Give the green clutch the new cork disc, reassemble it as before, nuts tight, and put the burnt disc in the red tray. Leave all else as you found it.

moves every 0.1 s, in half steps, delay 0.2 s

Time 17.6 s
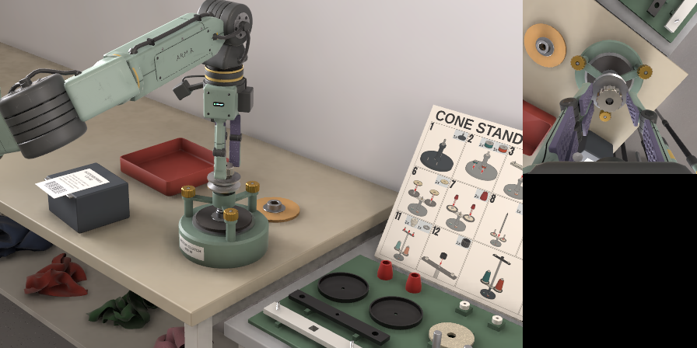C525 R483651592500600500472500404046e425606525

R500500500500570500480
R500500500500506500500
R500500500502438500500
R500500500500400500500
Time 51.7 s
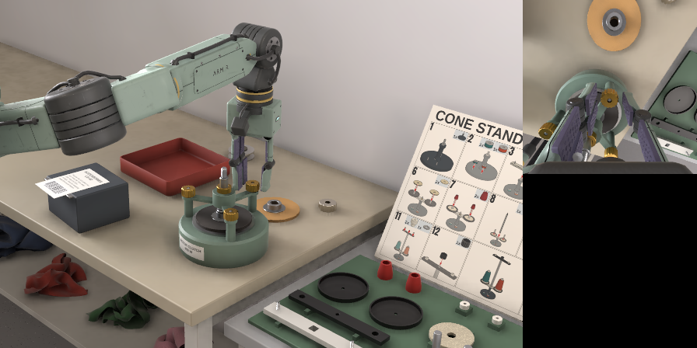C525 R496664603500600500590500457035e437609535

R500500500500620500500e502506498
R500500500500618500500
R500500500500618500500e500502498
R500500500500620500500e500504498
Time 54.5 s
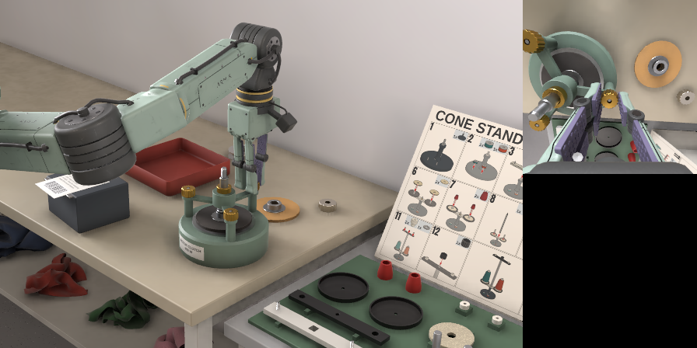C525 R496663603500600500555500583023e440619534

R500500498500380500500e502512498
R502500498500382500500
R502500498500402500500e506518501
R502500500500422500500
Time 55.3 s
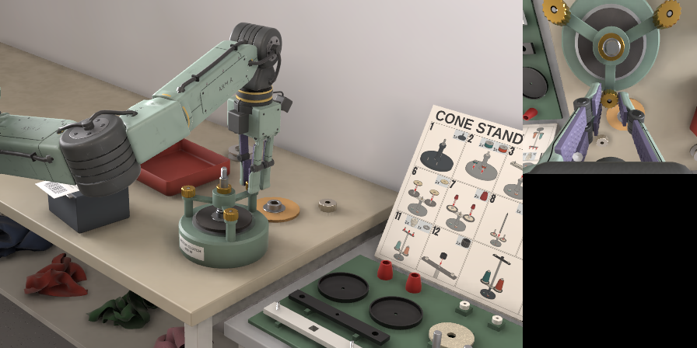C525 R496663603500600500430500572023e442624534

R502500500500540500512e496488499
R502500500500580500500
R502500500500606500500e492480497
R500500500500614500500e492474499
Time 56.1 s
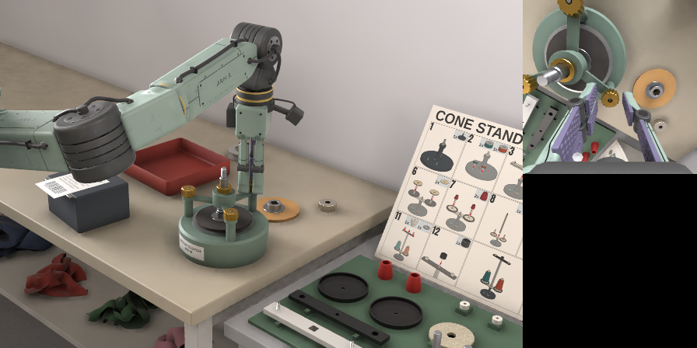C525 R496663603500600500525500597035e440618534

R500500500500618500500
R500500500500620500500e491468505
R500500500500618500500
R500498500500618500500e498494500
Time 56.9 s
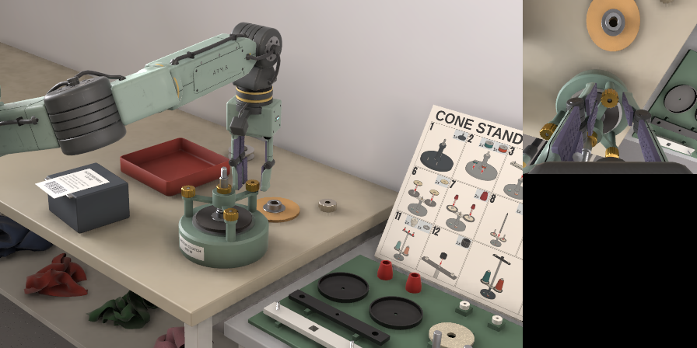C525 R496663603500600500589500455035e437609534

R500500500500620500500
R500500500500620500500
R500498500500618500500e500502498
R500500500500620500500
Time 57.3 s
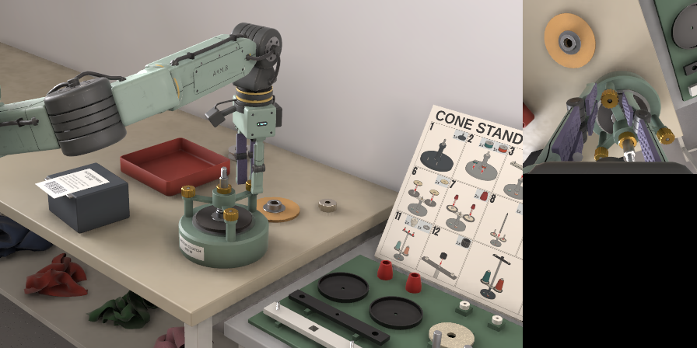C525 R496664603500600500533500406035e437609534

R500502500500618500500e502508498
R500500500500618500500
R500500500502602500500
R500498500500570500480e500500500
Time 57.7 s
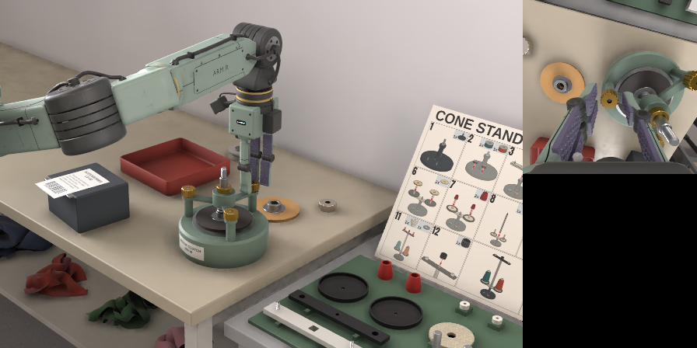C525 R496663603500600500449500414035e437609535

R500500500500504500500
R500500500500438500500
R500500500500400500500e510528497
R500500500500384500500
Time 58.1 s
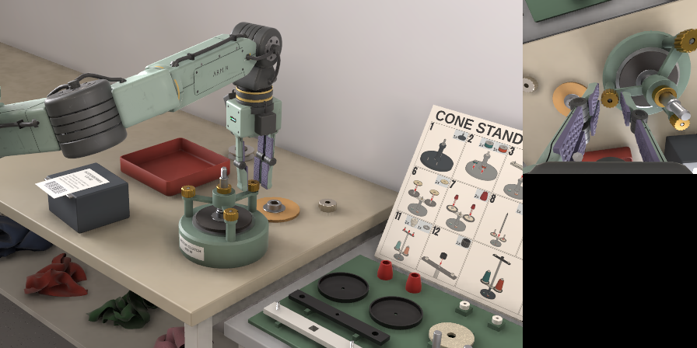C525 R496663603500600500420500440026e437610534

R500500500500382500500e510528499
R500500500500382500500
R500500500500378500500e508524501
R498500500500382500500
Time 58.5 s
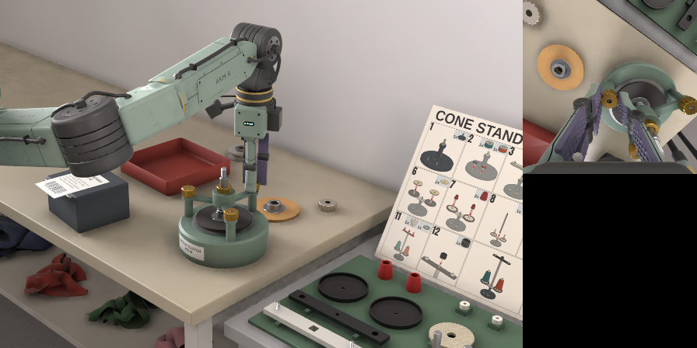C525 R496663603500600500492500400023e439616534

R498500500500382500500e498498498
R498500500500380500500e496488499
R498500500500380500500
R498498500500378500500e498494500
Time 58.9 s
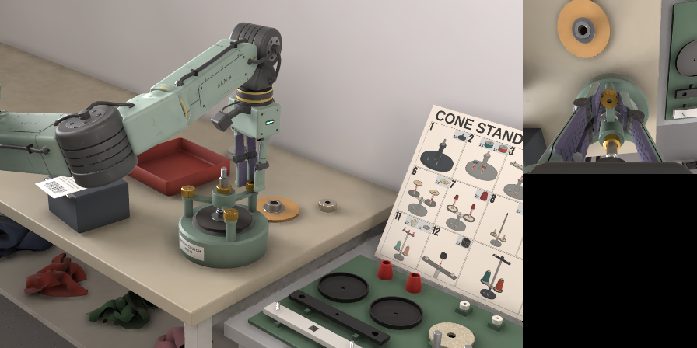C525 R496663603500600500571500430023e441620534

R498498498500382500500e496488501
R500498498500384500500e502502502
R500498498498380500500e500494502
R500496498500378500500e498492500
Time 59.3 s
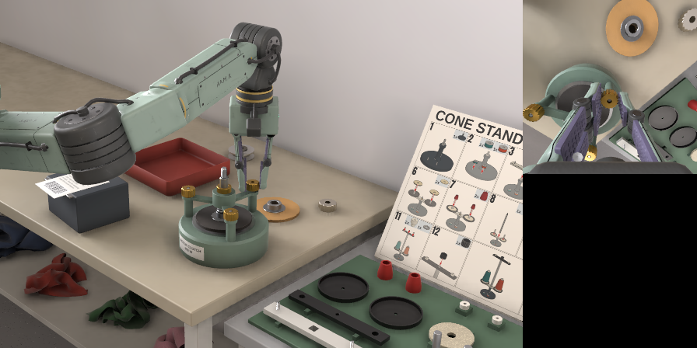C525 R496663603500600500600500510023e440619533

R500496498500382500500e502506500
R500496498500382498500e500500500
R500496498500382498500e496492499
R500496498500380500500e500500500
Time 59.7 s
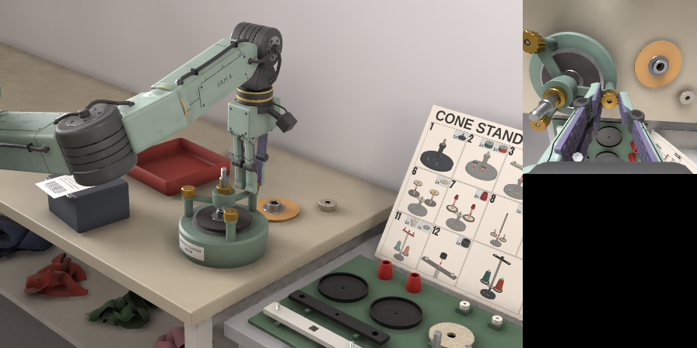C525 R496663603500600500555500584023e441620534

R500496500500380500500
R500498500500384500500e508520503
R500498500500398500500
R500498500500424500500
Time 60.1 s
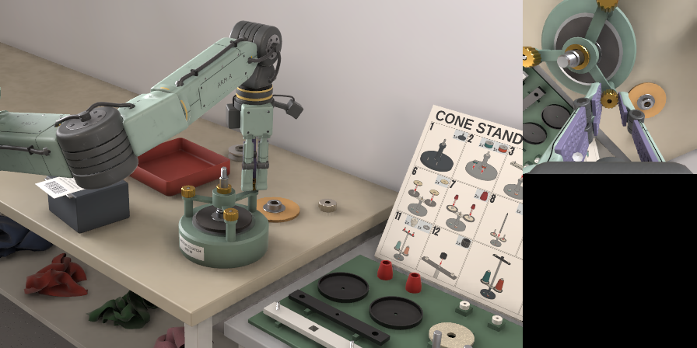C525 R496663603500600500470500595023e441621534

R500500500500456500500
hold
hold
hold
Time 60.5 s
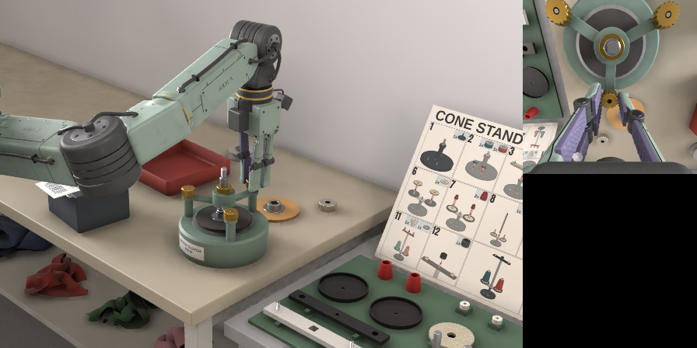C525 R496662603500600500430500572023e442624534

R500488500e498486502
R500476502500502500500e499480504
R493462507500514500500e499474506
R482458516500532500500e499468510
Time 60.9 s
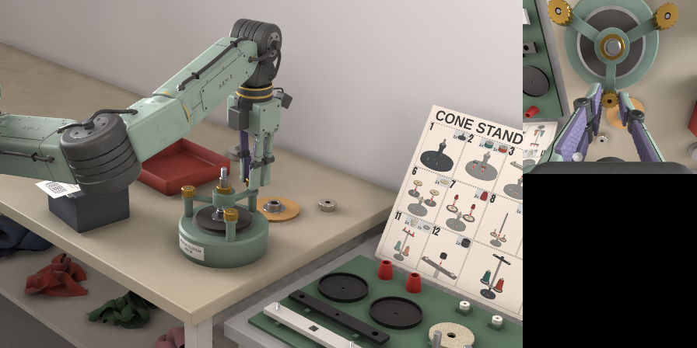C525 R496661603500600500430500572023e442623534

R462470537500560500500e497466510
R443486558500586500500e493456511
R427496574500602500500e490440517
R419504579502606500500e491438523
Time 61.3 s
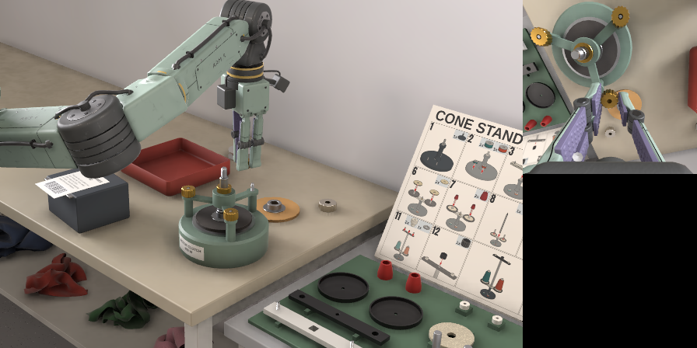C525 R490654609500600500458500591023e441617536

R426520572502602502500e495452525
R437538562502600502500e507478523
R453558546502600502500e514500518
R468578532502606500500e519524510
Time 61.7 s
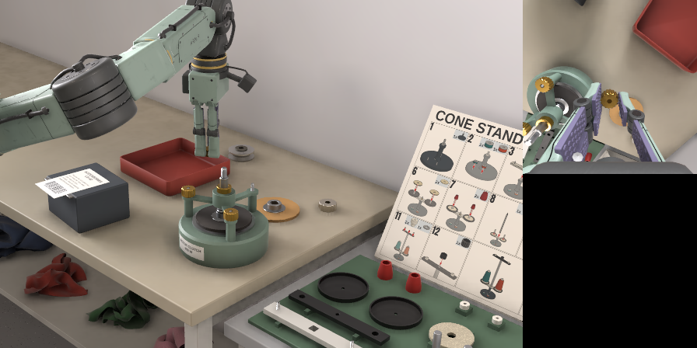C525 R474656624501600499532500595023e440605540

R484592516502604500500e524552501
R495592505500594502500e522556497
R498580500500574502500
R500560500500546500500
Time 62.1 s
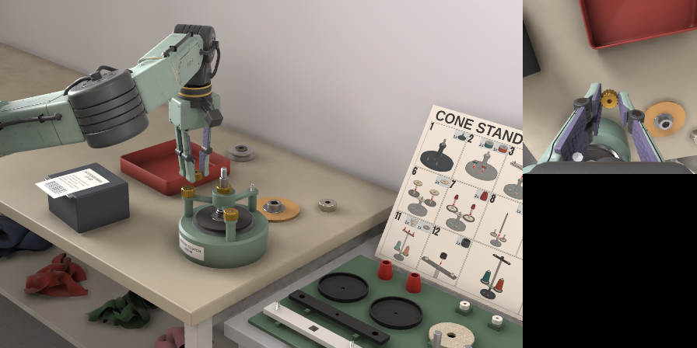C525 R468671630501600500584500554023e444609543

R500538500500522498500
R500526500
R500514500500502500500
R500506500
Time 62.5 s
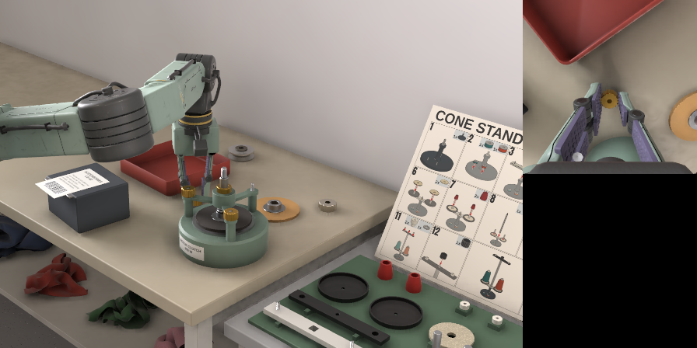C525 R468685630500600500598500519023e446615543

hold
hold
R500500500500500500514
hold
hold
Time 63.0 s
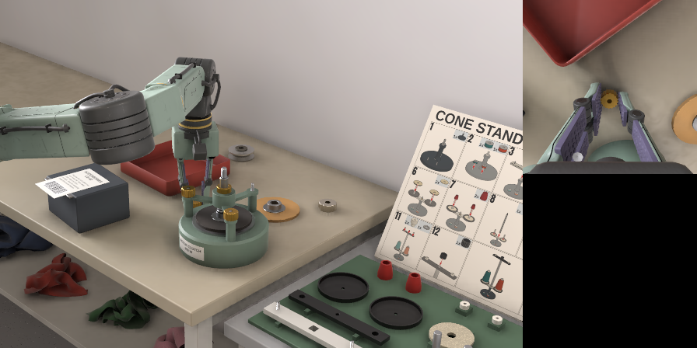C525 R468687630500600500598500518023e447616543

hold
hold
hold
R500494500
R500482500
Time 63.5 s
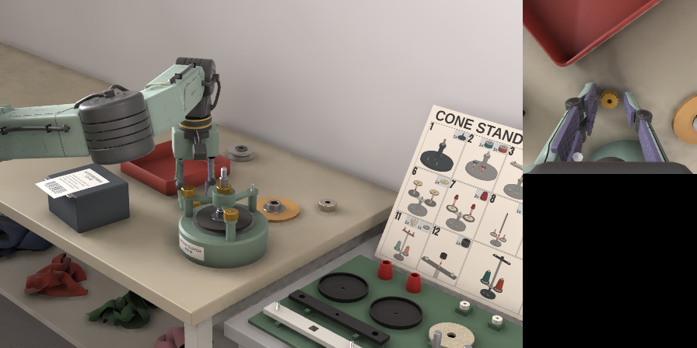C525 R468687630500600500598500518037e447616543

R500468500500504500500e492476499
R500456500500512500500
R500450500500530500500
R500448500500550500500e498496498
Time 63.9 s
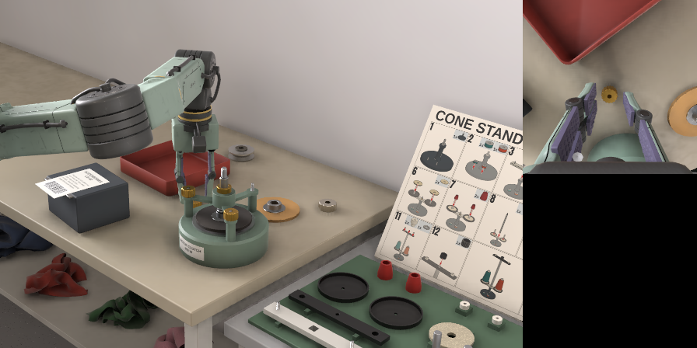C525 R468683630500600500599500517037e446614543

R500446500500572500500e498496498
R500448498500592500500e498496500
R499450496500602500500e492484499
R501450492500604500500e494490497
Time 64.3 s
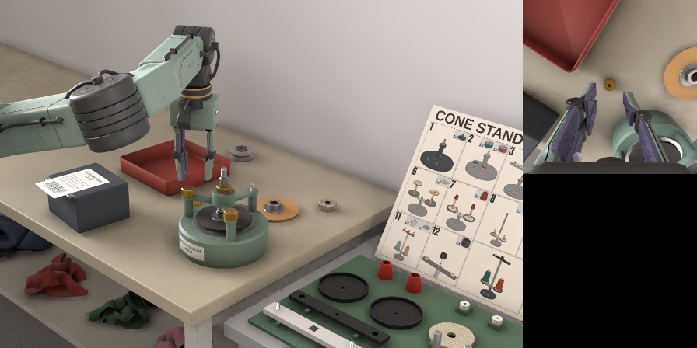C525 R468670630500600500596500473037e444611543

R500452484500606502500e487482492
R499456474500610502500e484490484
R500462466500608500500
R501470460500608500500e472490471
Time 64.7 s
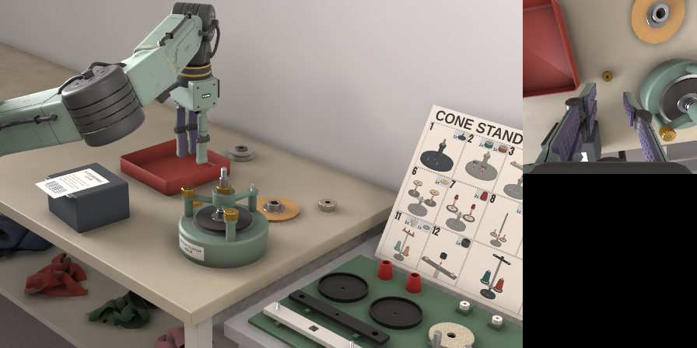C525 R468661628500600500558500418037e442608542

R498478454500608500500e470492470
R498486450500608502500e465494466
R499492448500606502500e465496466
R500498450500606500500e467502466
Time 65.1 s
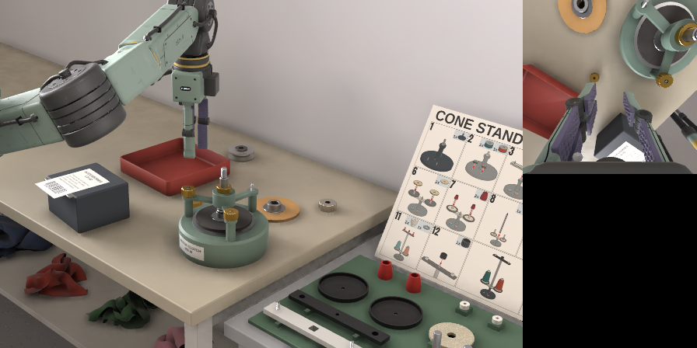C525 R468654618501600500471500404037e436605536

R500500450500606500500e468506468
R499500448500608500500e460496469
R497500448500600502500e464506468
R497502448498586502500e464506468
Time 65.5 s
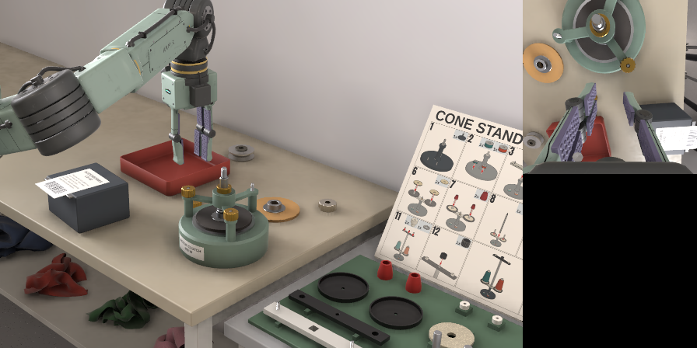C525 R468653607500600501412501452037e429605528

R499508458498566500500
R500514472498544500500
R500514488500524500500
hold
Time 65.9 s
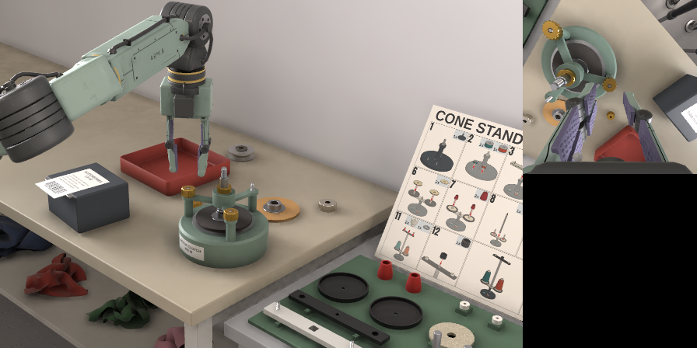C525 R467654598500600500400500509037e421606522

R500502498
hold
hold
R500510500500504500500
R500518502500508500500
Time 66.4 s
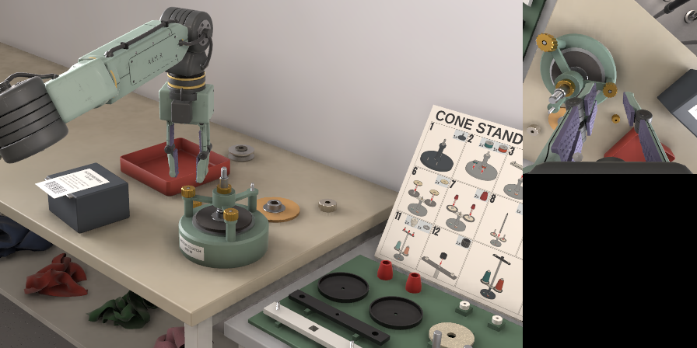C525 R467656596500600500401500515037e419606521

R500528502500510500500
R500534500500508500500
R500530498
R500520500500502500478
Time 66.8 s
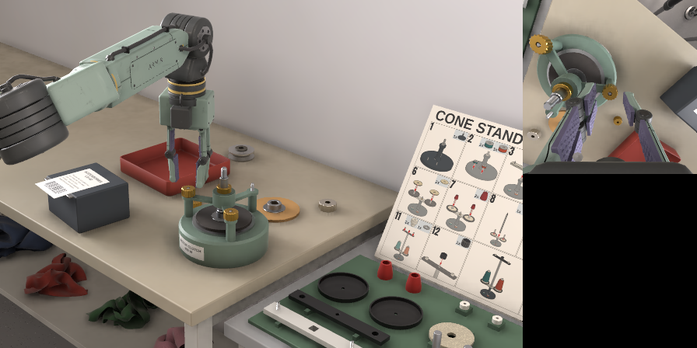C525 R468658597500600500402500519037e419606521

R500510500
hold
R500500500
hold
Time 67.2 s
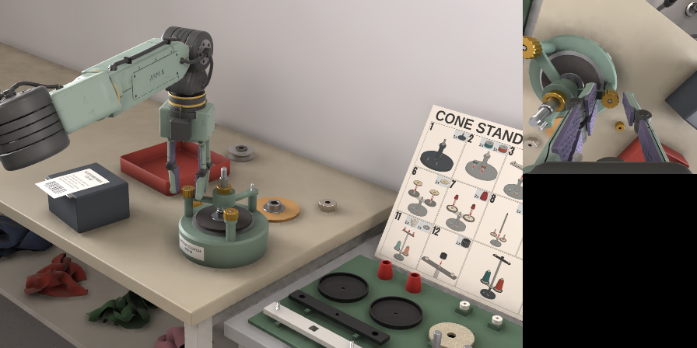C525 R467664597500600500402500522034e420608520

hold
hold
hold
R502500500500494500500
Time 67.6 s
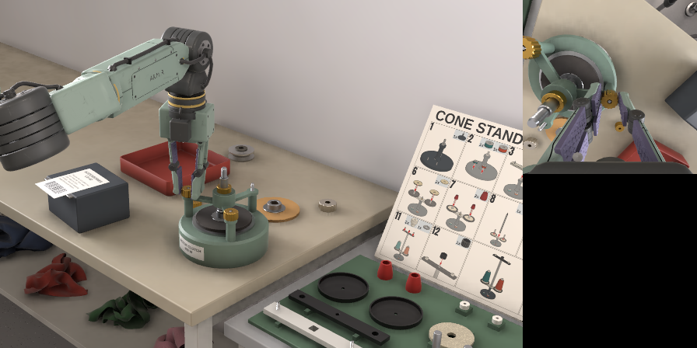C525 R467664597500600500403500522024e420608520

R502500500500460500500e503512496
R502500500500424500500
R500500500500398500500
R500500500500388500500e518546496
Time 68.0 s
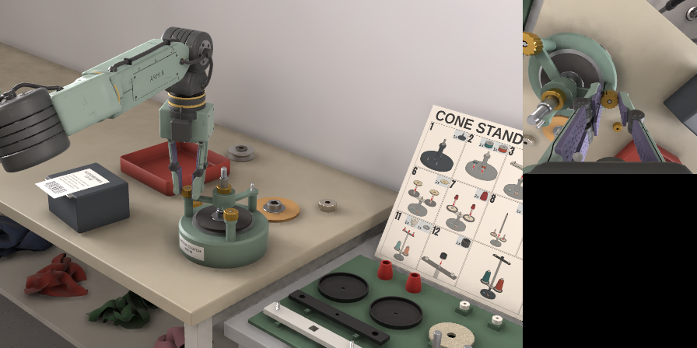C525 R467664597500600500402500518023e420609520

R500500500500382500500e514538496
R500500500500380500500e504510499
R500500500500382500500e504510499
R500500500500382500500e500504498
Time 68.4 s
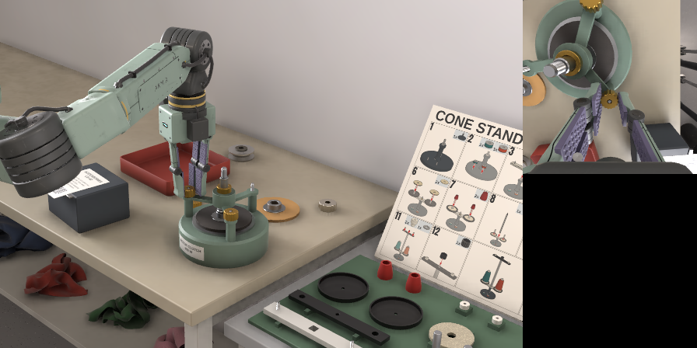C525 R468664597500600500423500437023e424618519

R498500500500382500500e502506500
R498500500500380500500e496494499
R498500500500380502500e500500500
R498500498500380502500e498494502
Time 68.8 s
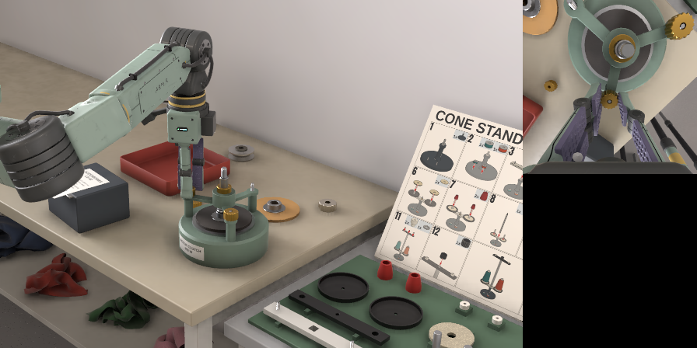C525 R468664597501600500498500400023e424619519

R498500498500380500500e500504500
R498500498500380500500e498494502
R498500498498380500500e502502500
R498500498498382500500e498494500
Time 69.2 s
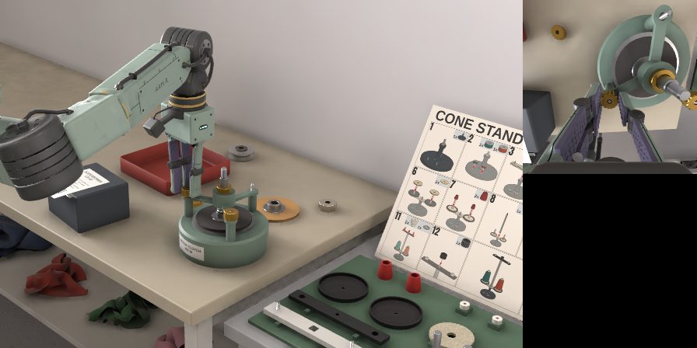C525 R468664597500600501576500435023e424619519

R500500498498382500500e502502500
R499500496498384500500e500500500
R499500496500382500500e500502500
R499500496500380500500e498496500
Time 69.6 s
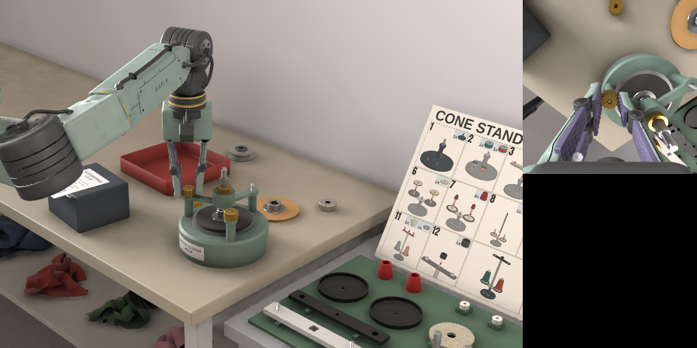C525 R468664597500600501600500506023e424619519

R499500496500382498500e500500502
R502500498500384498500e498496500
R502500498500382498500e500500502
R502500498500380498500e498496500
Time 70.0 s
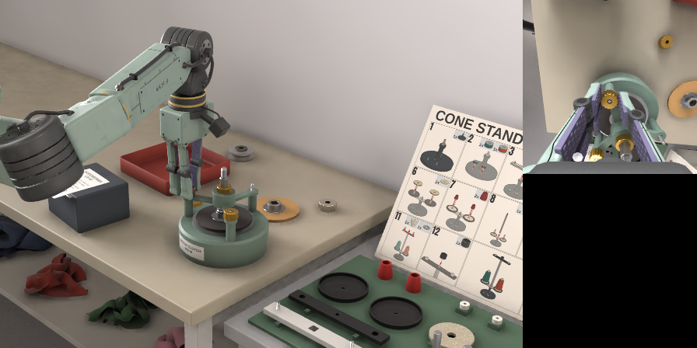C525 R467664597500600501551500586023e424619519

R502500498500382498500e500500502
R502500498500386498500e506518499
R502500498500400500500
R502500500500424500500e510526501
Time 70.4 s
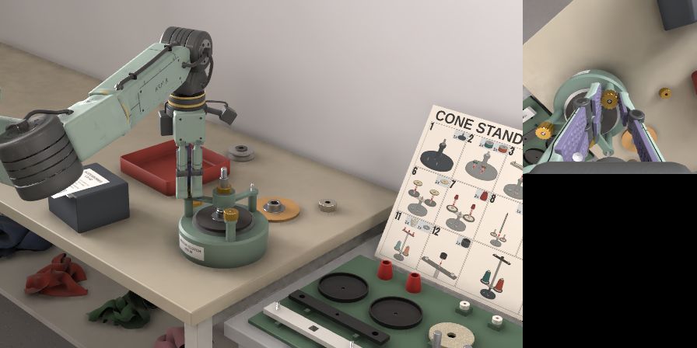C525 R467664597500600500467500594023e424618519

R502500500500456500500
hold
hold
hold
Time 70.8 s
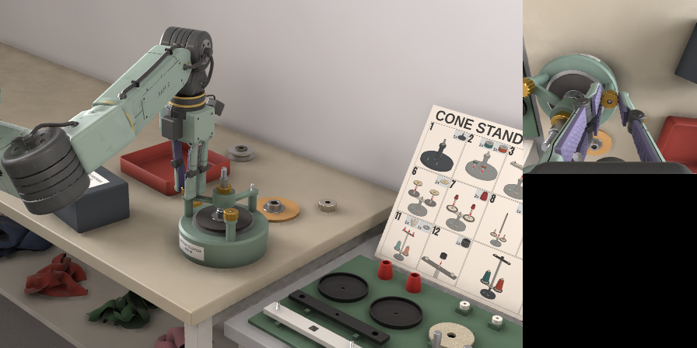C525 R467664597500600500422500562023e426623519

R502500500500540500512
R502500500500580500500e488470498
R500500500500604500500
R498500500500616500500e480452501
